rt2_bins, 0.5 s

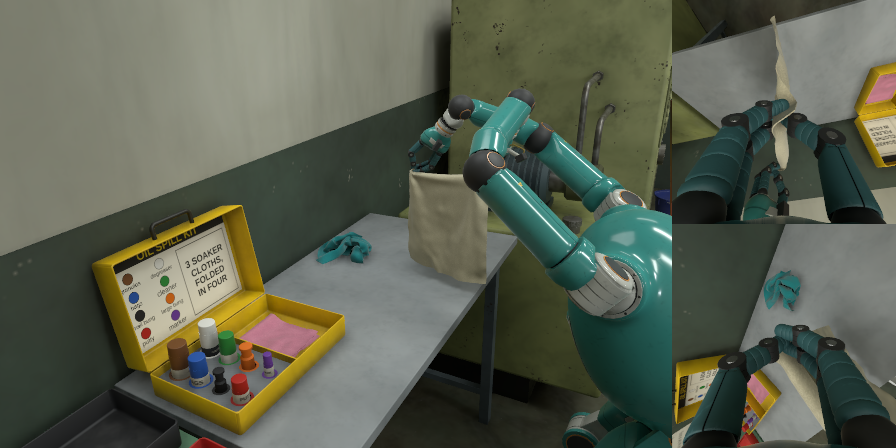R 649 -134 1194, 60 1 -80, -70 -49 -53, 0, tips 0 -2 143, 12 -2 144, -12 4 147. L 423 -63 1195, 39 1 -92, 25 96 12, 0, tips 0 1 145, 12 -3 146, -12 -1 147. Base. Camera 0 1317 1643, 51 -78 -37, -85 -53 -6

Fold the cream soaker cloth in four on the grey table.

0 125 137 126 112 127 146 255 128 128 128 128 128 128 128 128 128 117 93 126 110 137 168 255 128 128 128 128 128 128 128 128 128 128 128 128
